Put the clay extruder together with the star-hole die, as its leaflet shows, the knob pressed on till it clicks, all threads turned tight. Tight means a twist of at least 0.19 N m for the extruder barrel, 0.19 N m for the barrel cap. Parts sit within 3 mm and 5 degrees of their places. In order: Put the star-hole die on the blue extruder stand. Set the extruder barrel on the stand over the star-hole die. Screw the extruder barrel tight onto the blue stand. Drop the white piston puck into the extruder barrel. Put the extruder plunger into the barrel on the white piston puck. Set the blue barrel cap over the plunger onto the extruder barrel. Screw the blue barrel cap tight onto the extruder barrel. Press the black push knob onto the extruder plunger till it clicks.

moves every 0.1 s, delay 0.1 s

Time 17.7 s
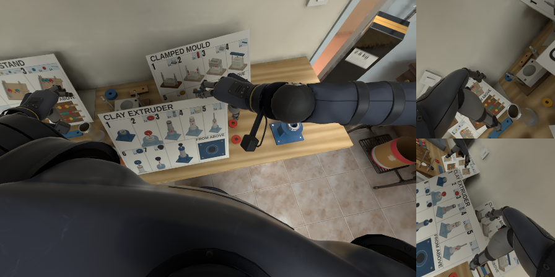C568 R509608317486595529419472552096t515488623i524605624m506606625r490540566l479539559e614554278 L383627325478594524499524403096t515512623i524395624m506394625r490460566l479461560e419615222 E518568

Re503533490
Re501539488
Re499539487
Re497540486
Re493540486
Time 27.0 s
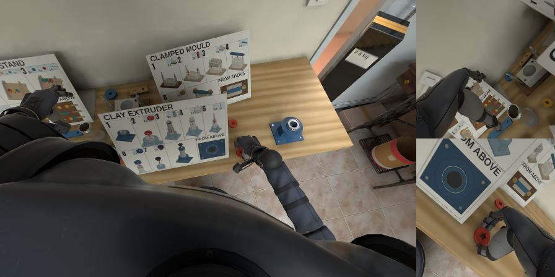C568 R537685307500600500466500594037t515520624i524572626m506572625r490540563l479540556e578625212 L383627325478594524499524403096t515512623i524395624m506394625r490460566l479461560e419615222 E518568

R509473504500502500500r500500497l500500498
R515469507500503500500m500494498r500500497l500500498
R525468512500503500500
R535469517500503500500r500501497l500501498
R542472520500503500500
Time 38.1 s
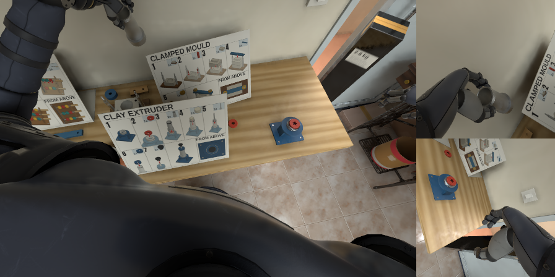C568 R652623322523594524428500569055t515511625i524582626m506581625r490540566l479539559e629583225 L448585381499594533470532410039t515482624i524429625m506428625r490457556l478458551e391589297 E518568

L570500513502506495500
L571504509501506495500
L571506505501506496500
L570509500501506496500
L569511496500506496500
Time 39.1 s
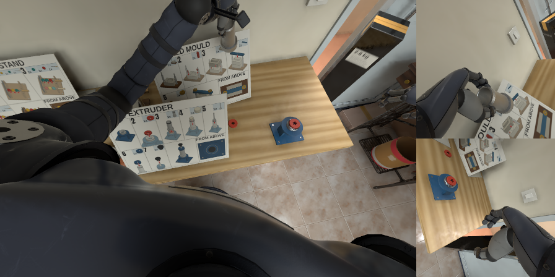C568 R652623322522595524428500569055t515511625i524582626m506581625r490540566l479539559e629583225 L520595380518593532458536417039t515482624i524429625m506428625r490457556l478458551e437602315 E518568

L560522475499505497500e536508492
L559523473499505497500e525499500
L557524471499505497500e520494505
L553526468499505497500e525501497
L551527466499506497500e530508487
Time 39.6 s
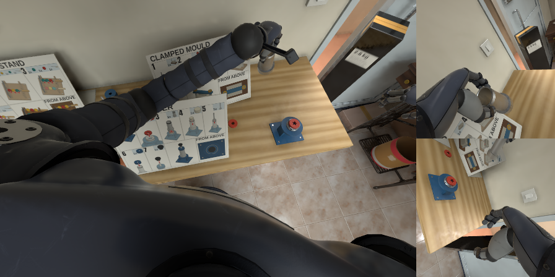C568 R652623322522595524428500569055t515511625i524582626m506581625r490540566l479539559e629583225 L553609365525593527452537421038t515482624i524429625m506428625r490457556l478458551e455604314 E518568

L551528464496506500500e535507484
L549529462493505504500e541499487
L546528463491505509500e540486499
L540527466490504512500e539473509
L533525470490503513500e537469510
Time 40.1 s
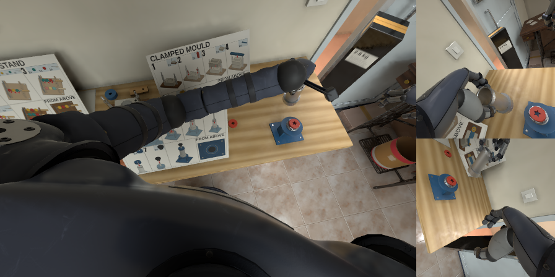C568 R652623322522594524428500569055t515511625i524582626m506581625r490540566l479539559e629583225 L580625345520597514441523422038t515482624i524429625m506428625r490457556l478458551e475604309 E518568

L526522475491503512500e535471505
L520517479493503509500e529476501
L515512483495502507500e524480499
L510508489497501505500e516486498
hold
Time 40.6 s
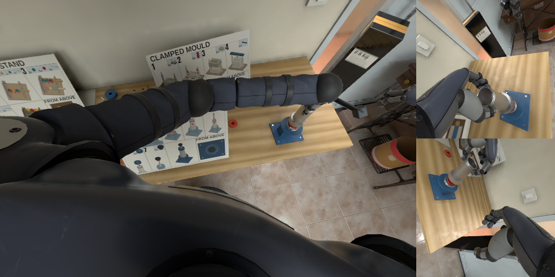C568 R652624322522595524428500569055t515511625i524582626m506581625r490540566l479539559e629583225 L591636332501600500436501423039t515482624i524429625m506428625r490457556l478458551e493589311 E518568

hold
hold
hold
hold
L500502500t503476495m500509498
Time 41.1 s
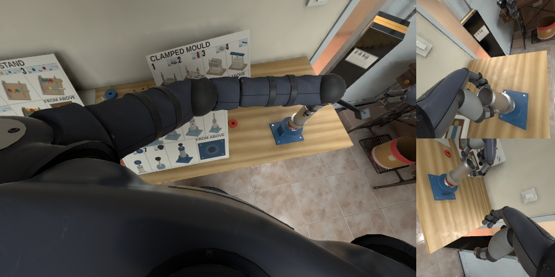C568 R652623322522595524428500569055t515511625i524582626m506581625r490540566l479539559e629583225 L592636332500600500436500424039t515482624i524429625m506428625r490457556l478458551e495588310 E518568

L500504500e500498501
L500505501e500496502
L499504501e500496503
L499504500e500497503
L500504500e500497502
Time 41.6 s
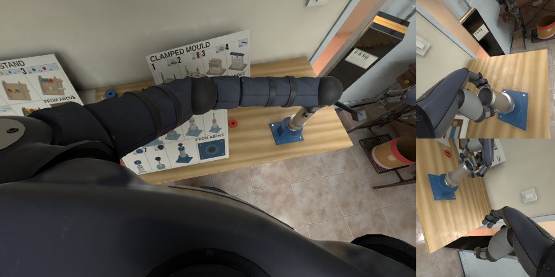C568 R652624322522595524428500569055t515511625i524582626m506581625r490540566l479539559e629583225 L592639332500600500436500424038t516482624i524429625m506428625r490457556l478458551e495587311 E518568

L500504500e501496502
L500504500e500496503
L499504500e500497502
L499504500e500499501
L500504500
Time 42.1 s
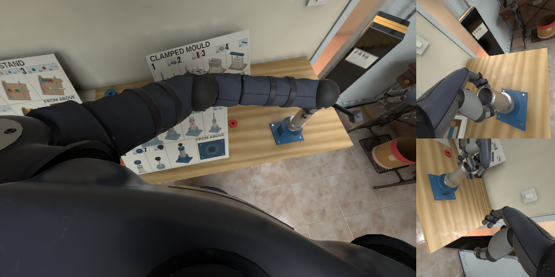C568 R652623322522595524428500569055t515511625i524582626m506581625r490540566l479539559e629583225 L592641332500600500435500424038t516482624i524428625m506428625r490457556l478458551e495585312 E518568

L499506500
L498507501
L500499501500500500500
L499499502
hold
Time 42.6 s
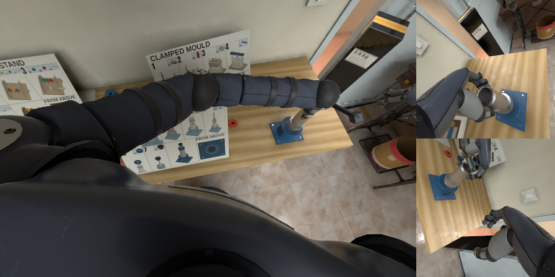C568 R652623322522595524428500569055t515511625i524582626m506581625r490540566l479539559e629583225 L593641332501600500435500424038t517482624i524428625m506428625r490457556l478458551e495585312 E518568

hold
hold
L499501500
L498500500
L498498501t500477494i498513497m500510497
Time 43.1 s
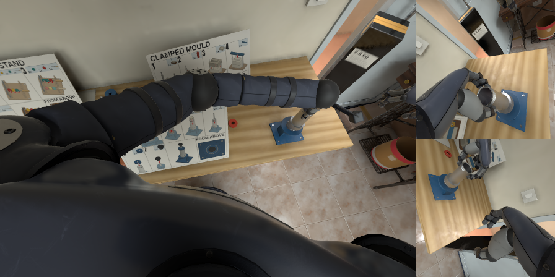C568 R652623322522595524428500569055t515511625i524582626m506581625r490540566l479539559e629583225 L592641332501600500435500424038t517482624i524428625m506428625r490457556l478458551e495585313 E518568

L499496501e501494504
L499496500e501491506
L499496500e500492505
L499497500e500495503
hold
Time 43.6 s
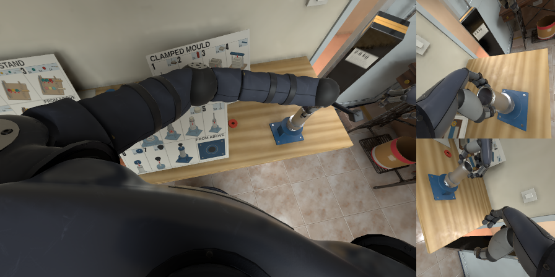C568 R652623322522595524428500569055t515511625i524582626m506581625r490540566l479539559e629583225 L592640332501600500435500424038t515482624i524429625m507428625r490457556l478458551e494583314 E518568

hold
hold
L500500500
L500502500
L500504499
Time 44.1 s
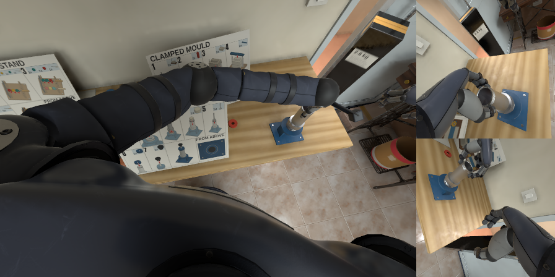C568 R652624322522595524428500569055t515511625i524582626m506581625r490540566l479539559e629583225 L592641332501600500435500424038t515482624i524429625m507428625r490457556l478458551e494582315 E518568

L500505499
L499505500
L499504500
L499504500
L499505501500500501500
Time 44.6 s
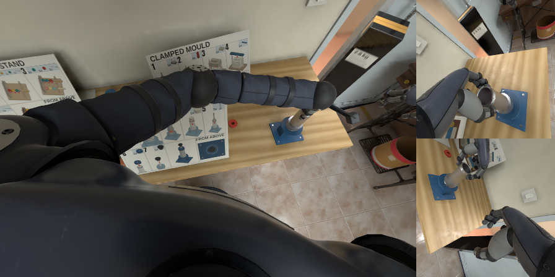C568 R652624322522595524428500569055t515511625i524582626m506581625r490540566l479539559e629583225 L592643332501600500435500424038t516482624i524429625m507428625r490457556l478458551e495583314 E518568

L499506501
L499499500500500500500
hold
hold
hold
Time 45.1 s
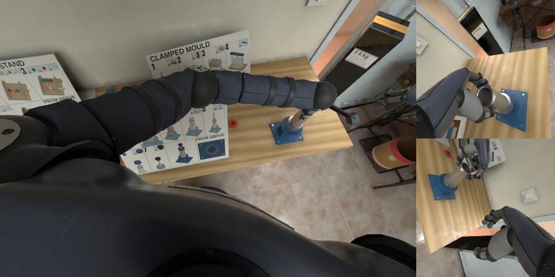C568 R652624322522595524428500569055t515511625i524582626m506581625r490540566l479539559e629583225 L592643332501600500435500424038t516482624i524429625m507428625r490457556l478458551e495583313 E518568

hold
hold
L499500501500509501500t502477495
L499500500500520500500
L499500500500531500500
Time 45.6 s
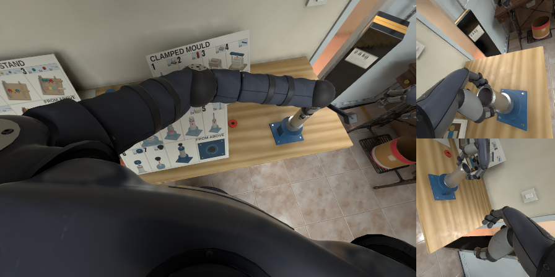C568 R652624322522595524428500569055t515511625i524582626m506581625r490540566l479539559e629583225 L592643332500600500428500431038t516482624i524429625m507429625r490457556l478458551e494583314 E518568

L499500500499538500500
L500500499499537500500e495489510
L500500499500535499500e501486507
L499500499500534499500e506488503
L499500499500533500500
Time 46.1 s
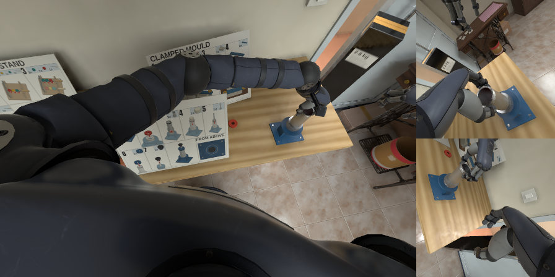C568 R652624322522595524428500569055t515511625i524582626m506581625r490540566l479539559e629583225 L592643332500600500401500489038t517482624i524428625m507428625r490457556l478458551e491579319 E518568

L500500500500531500500
L499500499499521499500
L499500499500509499500
L500500499500502500500
hold
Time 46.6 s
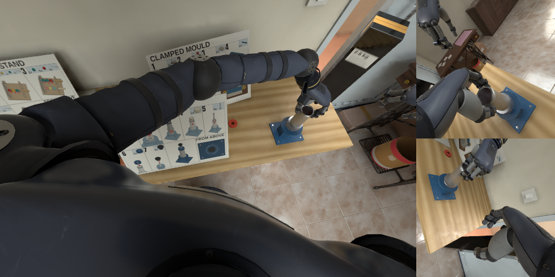C568 R652624322522595524428500569055t515511625i524582626m506581625r490540566l479539559e629583225 L592643332501600500404500527038t517482624i524428625m507428625r490457556l478458551e496578315 E518568

hold
Lt500480496i498511498m500508498
Lt500492499i499504499m500503499
Lt500501500i500499500m500499500
L499500500t500502500i500498500m500498500
Lt500503500i500497500m500497500
Lt500503500i500496500m500496500
Lt500504500i500494500m500494500r500502504l500501502
Lt499501500l500502505
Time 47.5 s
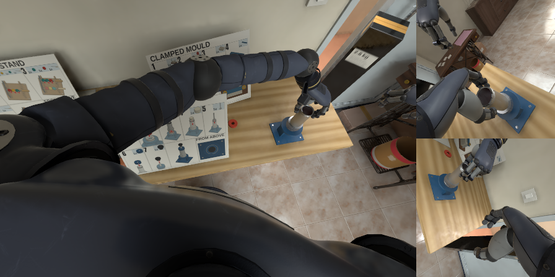C568 R652623322522595524428500569055t515511625i524582626m506581625r490540566l479539559e629583225 L592643332500600500404500526047t516486624i524424625m507424626r490457556l478458551e497578315 E518568

Lr500502507l500501504
hold
Lr500500504l501500502
L500499500r500500502
L500498500r500500502l500500502
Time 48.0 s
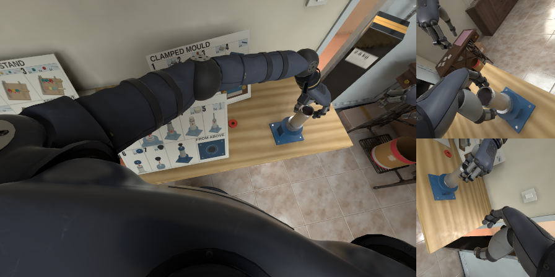C568 R652623322522595524428500569055t515511625i524582626m506581625r490540566l479539559e629583225 L592643332500600500404500526051t515487624i524420625m507420626r490459563l478460556e497578315 E518568

L498488501r500500502l500500502
L496477504501500499500e488488515
L487473515502498497500
L477475526504496494500
L469478534505495492500r500501500l500501501
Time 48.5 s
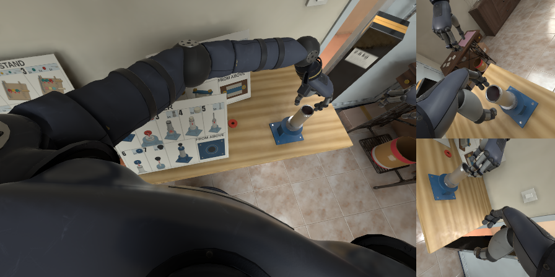C568 R652624322522595524428499569055t515511625i524582626m506581625r490540566l479539559e629583226 L588634337503600503403503524051t515487624i524420625m507420626r490459566l478460559e491574322 E518568

L465479536506495491500
L463481536506495491500
L462482534507495491500l501500500e450497514
L460485533508495492500e450495511
L459487532508495493500e452497506
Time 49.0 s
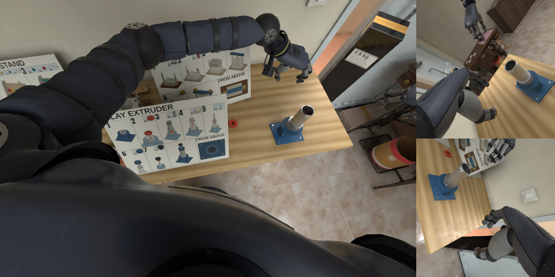C568 R652623322522595524428500569055t515511625i524582626m506581625r490540566l479539559e629583225 L569623356520597516403517516051t515487624i524420625m507420626r490460566l479461560e464573333 E518568

L457488531507494494500e454497503
L456489529506494496500
L455490528504494499500
L455491527502494500500
L454492526501494501500
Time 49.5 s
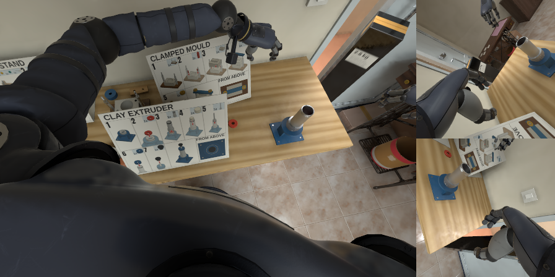C568 R652623322522595524428500569055t515511625i524582626m506581625r490540566l479539559e629583225 L546616373524592530403523507051t515487624i524420625m507420626r490460566l479461559e439571334 E518568

L453493524500494502500
L451493522500494502500e468490494
L450494520500494502500e466490491
L449495518500494502500e468492490
L449497515500494502500e469493488
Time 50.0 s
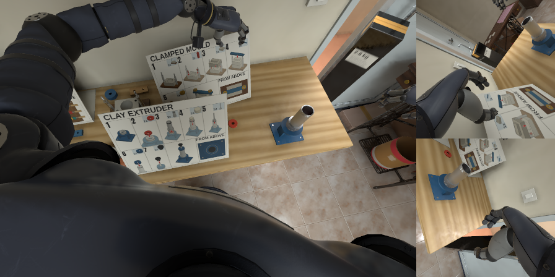C568 R652623322522595524428500569055t515511625i524582626m506581625r490540566l479539559e629583225 L516612387517593533402520495051t515487624i524420625m507420626r490460566l479461559e417566330 E518568

L449497514501494502500
L448498512500493502500
L447499509500493502500
L448499507500494502500
L452500504500494502500
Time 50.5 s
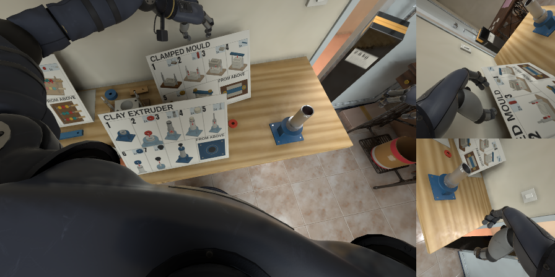C568 R652624322522595524428500569055t515511625i524582626m506581625r490540566l479539559e629583225 L489612393511593535403517484051t515487624i524420625m507420626r490460566l479461559e403564323 E518568

L458500502500495501500
L466500501500496501500e483493487
L473501501500497501500e487492490
L484500501500498501500
hold
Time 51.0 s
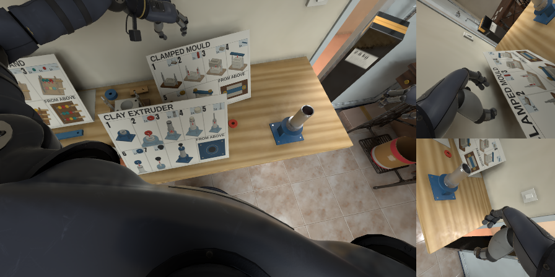C568 R652624322522595524428500569055t515511625i524582626m506581625r490540566l479539559e629583225 L470612394506593536404515477051t515487624i524420625m507420626r490460566l479461559e392560315 E518568

L500500500
hold
hold
Le501508499
Le502515498
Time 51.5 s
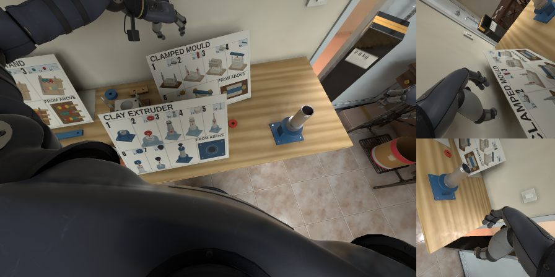C568 R652624322522595524428500569055t515511625i524582626m506581625r490540566l479539559e629583225 L469612394505593536404515476051t515487624i524420625m507420626r490460566l479461559e392560314 E518568

Le502517497
Le503517497
Le504519497
Le505520497
Le506520497
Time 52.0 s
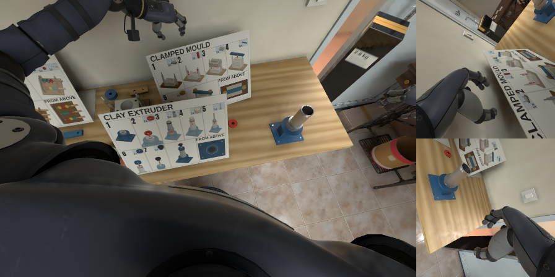C568 R652623322522595524428500569055t515511625i524582626m506581625r490540566l479539559e629583225 L469612394506593536404515476051t515487624i524420625m507420626r490460566l479461559e393569313 E518568

Le508521497
Le509523496
Le511524496
Le513524497
Le515524497
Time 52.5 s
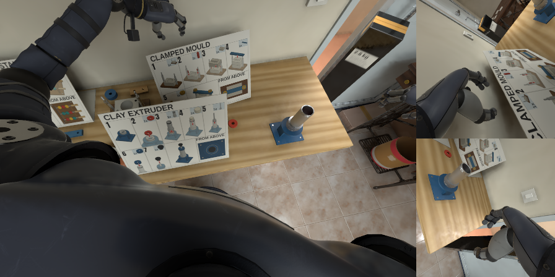C568 R652623322522595524428500569055t515511625i524582626m506581625r490540566l479539559e629583225 L469612394506593536404515476051t515487624i524420625m507420626r490460566l479461559e397581310 E518568

Le517524497
Le513517498
hold
L499500500
hold
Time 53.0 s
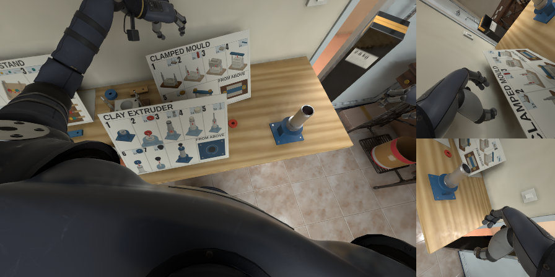C568 R652623322522595524428500569055t515511625i524582626m506581625r490540566l479539559e629583225 L469612394505593536404515476051t515487624i524420625m507420626r490460566l479461559e404591309 E518568

hold
L487500499500498500500
L473501498500496501500
L462502496500495501500
L455503494499495501500
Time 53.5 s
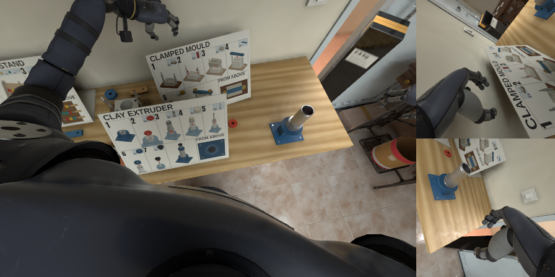C568 R652623322522595524428500569055t515511625i524582626m506581625r490540566l479539559e629583225 L461612394503593536405514473051t515487624i524420625m507420626r490460566l479461559e400590307 E518568

L449504492499494502500
L446505490499493502500
L446506486499493502500
L446507483500493502500
L447508481500493502500e476484467
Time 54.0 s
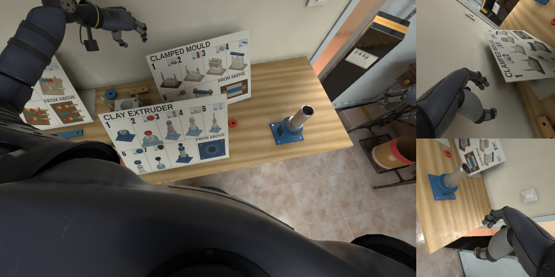C568 R652623322522595524428500569055t515511625i524582626m506581625r490540566l479539559e629583225 L432615388496594535409511461051t515487624i524420625m507420626r490460566l479461559e385583293 E518568

L448509479499492502500e482490467
L450510477498492502500e487497466
L451511474498493502500e492505465
L452513471498493502500
L453514469498492502500
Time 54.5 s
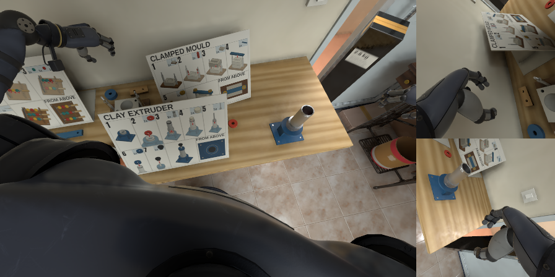C568 R652623322522595524428500569055t515511625i524582626m506581625r490540566l479539559e629583225 L404620376489594533415508449051t515487624i524420625m507420626r490460566l479461559e375580274 E518568

L455515467498492503500
R498499500500499500500 L457517465498492502500
R488494501500495499500 L459518463498492502500
R476490503500491499500 L462520461498492502500
R465493505500488499500 L464521460498492502500
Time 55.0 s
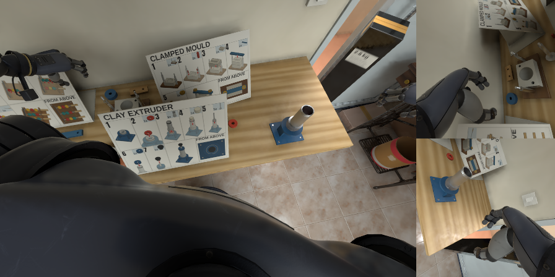C568 R648622323522594525424500565055t515511625i524582626m506581625r490540566l479539559e629583225 L380628357481594529423504436051t515487624i524420625m507420626r490460566l479461559e377587254 E518568

R457498506500485498500 L466522459498492501500e509505466
R452502507499484498500 L469523458498492501500
R450505508497484498500 L471525457498493501500
R449508509493483501500 L474526457496493499500
R450510509489483504500 L477527457494493496500
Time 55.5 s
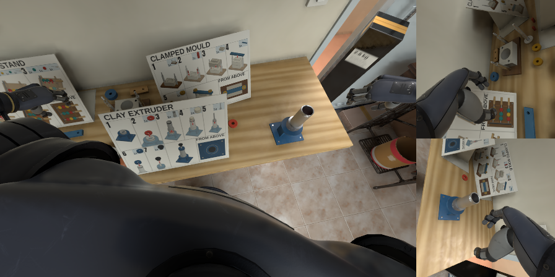C568 R623622327517595528409505541055t515511625i524582626m506581625r490540566l479539559e627586229 L362641334476595522433501426051t515487624i524420625m507420626r490460566l479461559e383592236 E518568

R451512510487483505500 L479530458493493493500
R452514510486482505500 L480532458492493491500
R456517509486483505500 L482534459492493491500
R462522508487485505500 L485535460493494491500
R476527505492490503500 L489534464495494492500
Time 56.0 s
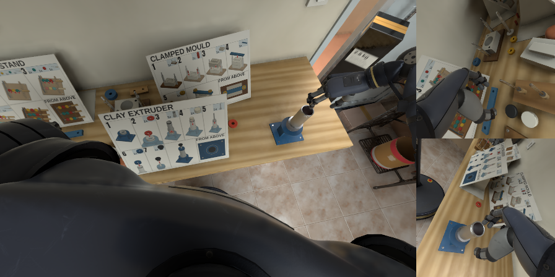C568 R597631331502600506400502508055t515511625i524582626m506581625r490540566l479539559e619590250 L351659309489599507443499418051t515487624i524420625m507420626r490460566l479461559e387594228 E518568

R489528502496495501500 L492530470496495493500
R497524500 L496525476497497494500
R500519499 L497520482498498496500
R501511499 L498512490499498498500
hold
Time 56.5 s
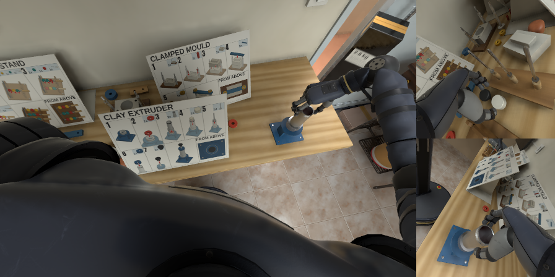C568 R592643332500600500400500501055t515511625i524582626m506581625r490540566l479539559e612593258 L348673296500600501449501414051t515487624i524420625m507420626r490460566l479461559e389597230 E518568

hold
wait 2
Lt500502501i499496501m499505498
Lt500510501i497488501m498521488
Lt500519500i495483500m499533468
Lt500522498i494479497m500530460
